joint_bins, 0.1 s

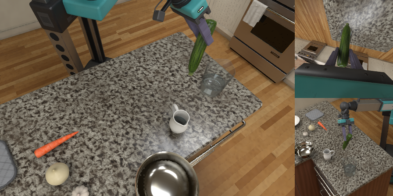R joints 42 109 245 33 -93 -84, 728 -423 302, 54 25 -81, -67 71 -23, 43. Torso joints 665. Camera 688 -953 683, -15 52 -84, 95 31 2

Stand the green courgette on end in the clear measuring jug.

125 126 145 137 124 136 65 128
